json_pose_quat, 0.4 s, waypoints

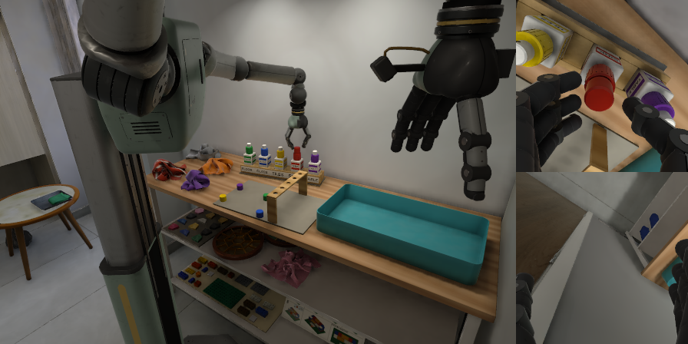R 516 -383 511, 0 0 -100, 0 100 0, 126, tips 0 -75 145, 23 74 147, 0 74 147, -23 74 147. L 458 639 183, 0 -1 -100, 100 -3 0, 38, tips 0 29 147, 23 -27 147, 0 -27 147, -23 -26 146. Base. Camera 289 -753 670, -2 91 -41, 100 0 -5
{"right": {"position": [0.516, -0.383, 0.511], "rotation": [0.001, 0.000, -1.000, 0.000], "gripper": 0.126, "thumb": [0.000, -0.075, 0.145], "index": [0.023, 0.074, 0.147], "middle": [0.000, 0.074, 0.147], "ring": [-0.023, 0.074, 0.147]}, "left": {"position": [0.458, 0.639, 0.183], "rotation": [0.002, 0.719, 0.695, -0.003], "gripper": 0.038, "thumb": [0.000, 0.029, 0.147], "index": [0.023, -0.027, 0.147], "middle": [0.000, -0.027, 0.147], "ring": [-0.023, -0.026, 0.146]}, "base": [0.000, 0.000, 0.000]}

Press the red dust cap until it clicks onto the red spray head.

{"right": {"position": [0.515, -0.383, 0.512], "rotation": [0.000, 0.000, -1.000, 0.000]}, "left": {"position": [0.457, 0.639, 0.163], "rotation": [0.000, 0.719, 0.695, -0.003], "thumb": [0.000, 0.028, 0.145], "middle": [0.000, -0.028, 0.147], "ring": [-0.023, -0.027, 0.146]}}
